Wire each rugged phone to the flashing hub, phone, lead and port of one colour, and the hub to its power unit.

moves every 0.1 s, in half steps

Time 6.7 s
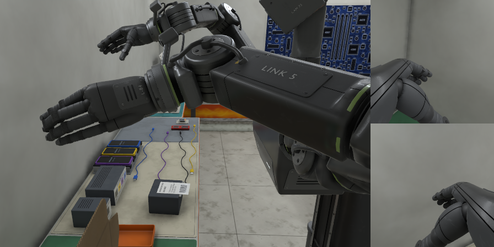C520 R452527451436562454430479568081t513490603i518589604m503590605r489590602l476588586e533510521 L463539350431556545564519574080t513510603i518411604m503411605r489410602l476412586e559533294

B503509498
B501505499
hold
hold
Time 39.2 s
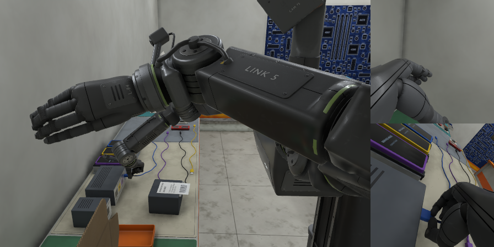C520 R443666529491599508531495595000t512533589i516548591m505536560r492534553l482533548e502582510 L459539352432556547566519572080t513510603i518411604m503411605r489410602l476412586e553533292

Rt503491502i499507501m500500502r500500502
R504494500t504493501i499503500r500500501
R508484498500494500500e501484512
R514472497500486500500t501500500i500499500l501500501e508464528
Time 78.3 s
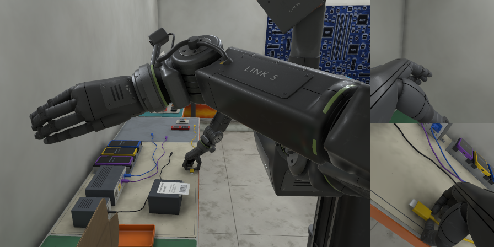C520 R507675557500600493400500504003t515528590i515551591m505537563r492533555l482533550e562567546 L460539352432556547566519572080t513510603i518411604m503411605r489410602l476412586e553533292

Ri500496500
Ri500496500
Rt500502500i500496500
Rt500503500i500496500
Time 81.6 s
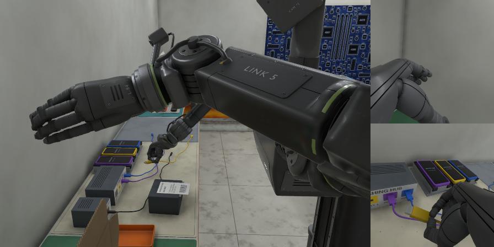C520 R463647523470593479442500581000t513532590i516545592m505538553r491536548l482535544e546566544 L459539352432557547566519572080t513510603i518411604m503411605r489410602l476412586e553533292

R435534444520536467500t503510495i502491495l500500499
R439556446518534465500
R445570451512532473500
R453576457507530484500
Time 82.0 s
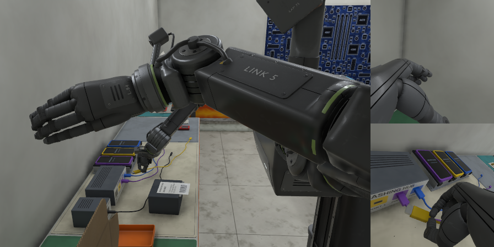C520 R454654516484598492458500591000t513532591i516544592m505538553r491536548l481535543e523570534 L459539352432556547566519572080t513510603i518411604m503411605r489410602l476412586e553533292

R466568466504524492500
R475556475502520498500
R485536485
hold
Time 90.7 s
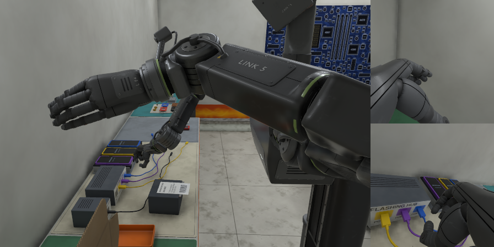C520 R453645518467594498439480576007t515525591i515553592m506537562r492534555l482533550e522565546 L460539367432556547566519572080t513510603i518411604m503411605r489410602l476412586e554533305

B500455500
B500450500
B500446501
B499442501
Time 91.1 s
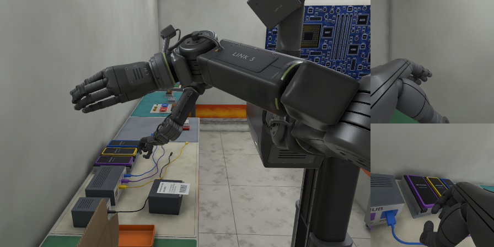C520 R454645538467594498439480576007t515525591i515553592m506537562r492534555l482533550e522565566 L461539388432556547566519572080t513510603i518411604m503411605r489410602l476412586e555533325

B499439500
B499435500
B500433500
B500430500
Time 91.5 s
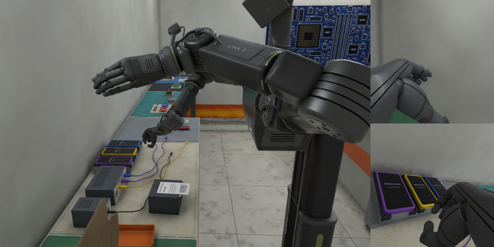C520 R456645565467594498439480576007t515525591i515553592m506537562r492534555l482533550e524565592 L463539414432556547566519572080t513510603i518411604m503411605r489410602l476412586e557533351

B499428500
B499427501
B499426501
B500426500
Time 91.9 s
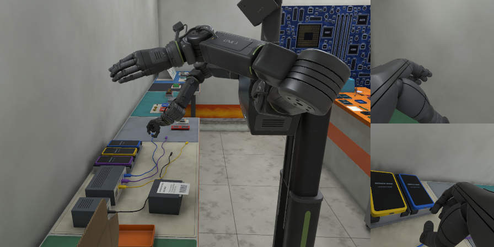C520 R457645596467594498438480576007t515525591i515553592m506537562r492534555l482533550e525565622 L465539445432556547566519573080t513510603i518411604m503411605r489410602l476412586e558533381

R502500500 B499426500
B499427500
B499427500
B500429500
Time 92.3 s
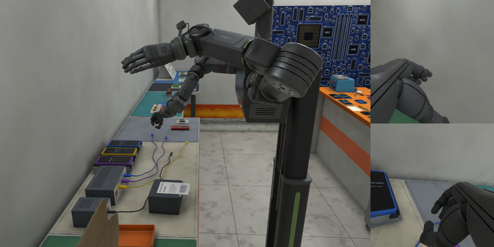C520 R458645626467594498438480576007t515525591i515553592m506537562r492534555l482533550e527565652 L466539475432556547566519573080t513510603i518411604m503411605r489410602l476412586e560533411

B500431500
B499434500
B499437500
B499441501
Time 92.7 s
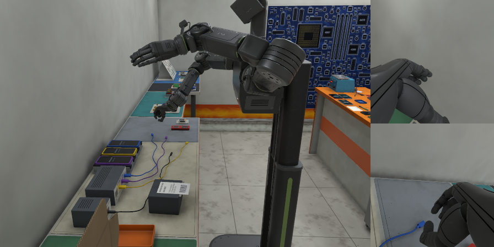C520 R460645653467594498438480576007t515525591i515553592m506537562r492534555l482533550e528565680 L467538502432557547566519573080t513510603i518411604m503411605r489410602l476412586e561533439

B500445501
B500449500
B500453500
B500458500
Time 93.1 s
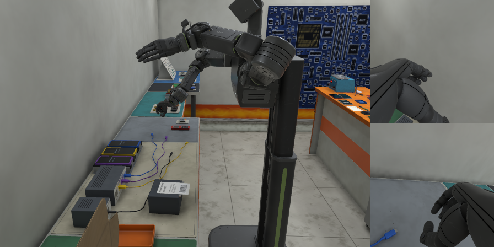C520 R460645673467594497438480576007t515525591i515553592m506537562r492534555l482533550e529565701 L468539523432557547566519573080t513510603i518411604m503411605r489410602l476412586e562533461

B500463500
B499469500
B499474500
B500480500
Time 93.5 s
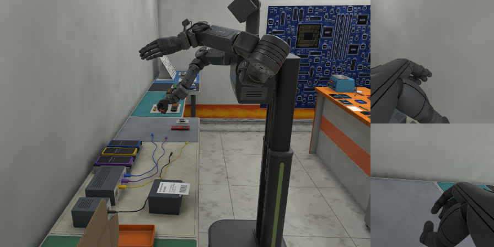C520 R461645686467594497438480576007t515525591i515553592m506537562r492534555l482533550e530565715 L469538535432556547566519573080t513510603i518411604m503411605r489410602l476412586e563533474

B500486500
B500493500
hold
hold
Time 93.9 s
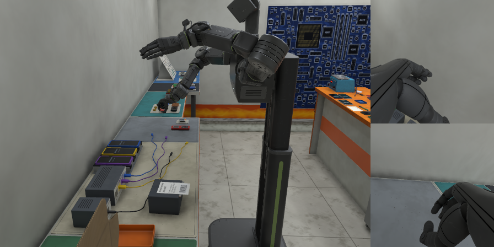C520 R461645688467594498438480576007t515525591i515553592m506537562r492534555l482533550e530565719 L469538538432557547566519573080t513510603i518411604m503411605r489410602l476412586e563533478

hold
hold
hold
hold
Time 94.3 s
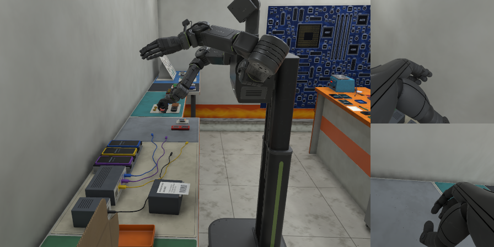C520 R461645688467594498438480576007t515525591i515553592m506537562r492534555l482533550e530565719 L469539537432556547566519573080t513510603i518411604m503411605r489410602l476412586e563533478

hold
hold
hold
hold
Li499500500m500510501r500506501l500501500
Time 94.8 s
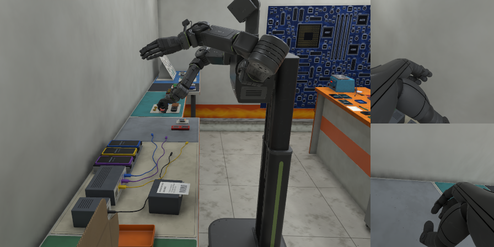C520 R461645688467594498438480576007t515525591i515553592m506537562r492534555l482533550e530565719 L469539537432556547566519573080t513510603i518411604m503411605r489410602l476412586e563533478

Li497500500m500537490r500528499l501515506
Li496500500m501550470r501552479l504541500
Li496500500m502539461r502549457l506553479
Lm502519469r501529458l504539462
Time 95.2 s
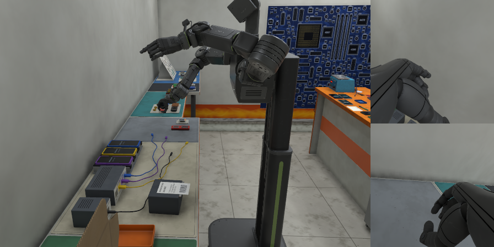C520 R461645688467594498438480576007t515525591i515553592m506537562r492534555l482533550e530565719 L469539537432556547566519573063t513510603i514411604m504459580r491460584l480452587e563533478

Lm501504486r500507475l502516466
Lm500502494r500500490
Lm500500496r500499497
Lr500499497l501500498
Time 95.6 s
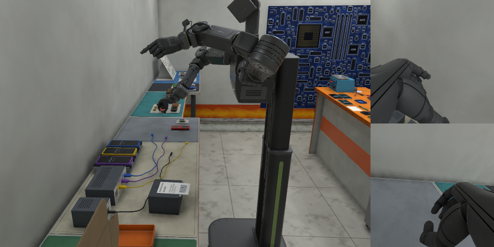C520 R461645688467594498438480576007t515525591i515553592m506537562r492534555l482533550e530565719 L469539537432556547566519573060t513511603i513412604m505464564r491467557l482467553e563533478

L502504494
L497512484502498500500l500500498
L492524472502496500500e500526492
L486540461504492498500e501536488
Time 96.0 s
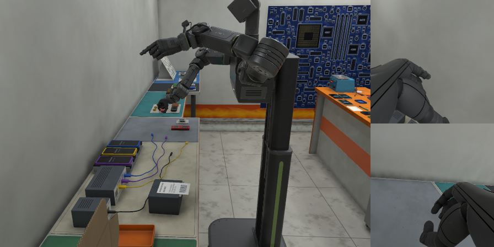C520 R461645688467594498438480576007t515525591i515553592m506537562r492534555l482533550e530565719 L468540536432556547566519573060t513511603i513412604m505463563r491466556l482467551e563536477

L481556453504492498500l500500499e501548486
L477574451504492496500e493566484
L473592457504494496500e487584483
L472612470502498494500e479592487
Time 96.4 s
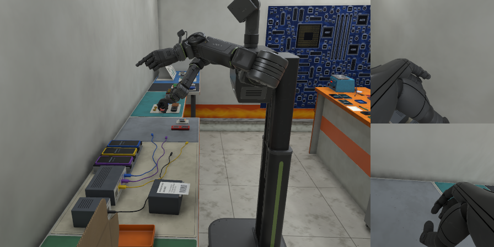C520 R461645688467594498438480576007t515525591i515553592m506537562r492534555l482533550e530565719 L465550528431556545563516576060t513511603i513412604m505463563r491466556l482467550e562545474

L469630492502502492500
Re498500502 L469644518497508490500e456610499
L470664542493514484500e440618510
L472682568487520481500e429624520
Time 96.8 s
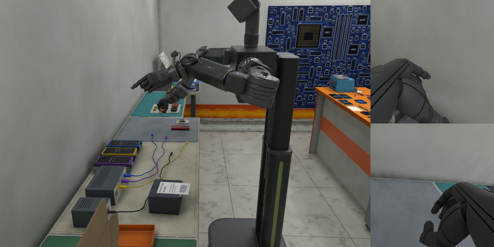C520 R461645688467594498438480576007t515525591i515553592m506537562r492534555l482533550e530565719 L459571528435560547566513574060t513511603i513412604m505463563r491466556l482467550e557561473

L477694593481526477500e420622531
L489698621475534477500e409610545
L505692646469540480500e405600554
L522680663463548482500e401584562
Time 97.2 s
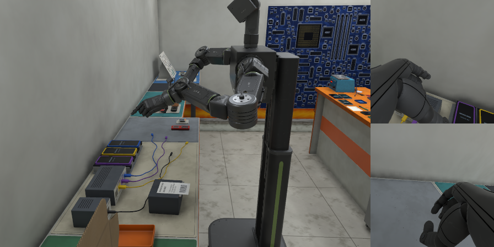C520 R461645688467594498438480576007t515525591i515553592m506537562r492534555l482533550e530565719 L457602544450572548578513562060t513511603i513412604m505463563r491466556l482467550e544579479

L540664670459554488500e402570570
L554648667457558492500e406556572
L565630656456560499500e412542573
L570614640456558503500e416530573
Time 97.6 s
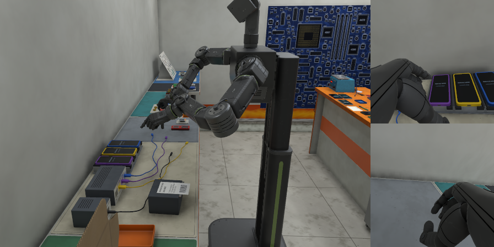C520 R461645688467594498438480576007t515525591i515553592m506537562r492534555l482533550e530565719 L463626570467584543592519533060t513511603i513412604m505463563r491466556l482467550e530589490

L571596620458556506500e426520568
L570582600462552508500e436512562
L563566578469546510500e447506553
L554552559475538510500e458502543
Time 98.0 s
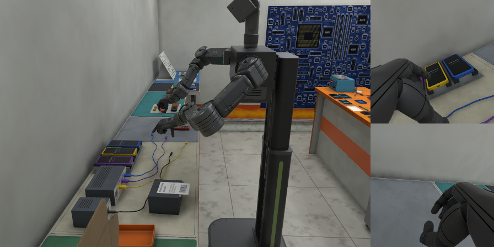C520 R461645688467594498438480576007t515525591i515553592m506537562r492534555l482533550e530565719 L473641587474591532596527502060t513511603i513412604m505463563r491466556l482467550e519592500

L540538540480530507500e470498532
L527524522486520505500e479496521
L515512511
hold
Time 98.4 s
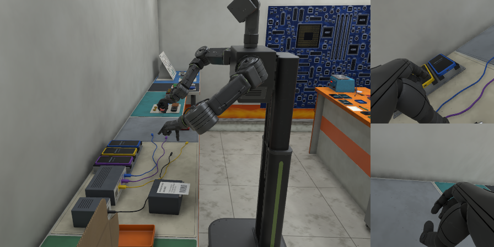C520 R461645688467594498438480576007t515525591i515553592m506537562r492534555l482533550e530565719 L478646592475593527595530486060t513511603i513412604m505463563r491466556l482467550e515592504

hold
hold
hold
hold
L504498498
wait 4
R504482506506496502500e512504507 L502510498498500494500t500495501i500506501
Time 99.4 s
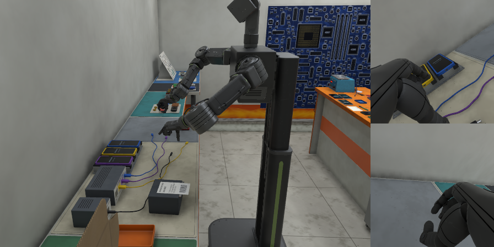C520 R461645688467594498438480576007t515525591i515553592m506537562r492534555l482533550e530565719 L479646592475593527594530486060t513511603i513412604m505463563r491466556l482467550e515591504

R509466514514492505500e527504516 L502522496493500486500t500491500i500511495
R513446523523486509500e546500527 L502542494489500479500t500488495i500512491
R516434531529480512500e560502533 L502558492486498471500t500487489i500509489
R518428535535476514500 L502572492484498469500t500488487i500508489
